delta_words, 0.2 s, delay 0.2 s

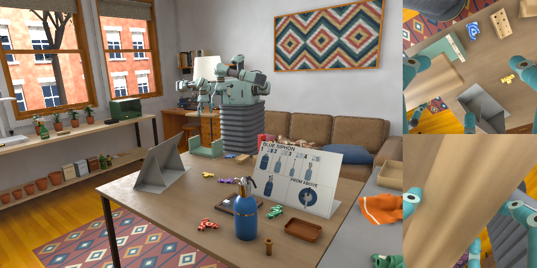R -1 374 2023, 0 100 -1, 60 1 80, 91, tips 0 -72 145, 36 28 147, -32 28 146. L 129 281 1898, 0 100 -1, 80 -1 -60, 114, tips 0 65 147, 56 -32 147, -56 -33 147. Base. Camera 705, -2 26 97, 100 7 0

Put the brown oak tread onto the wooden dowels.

R right 3 up 1 near 4 tipaway 0 close 15t500531501i499480498m504476496 L right 4 down 1 near 5 tipaway 0 open 1t500500500i500500500m499500500 B500500499
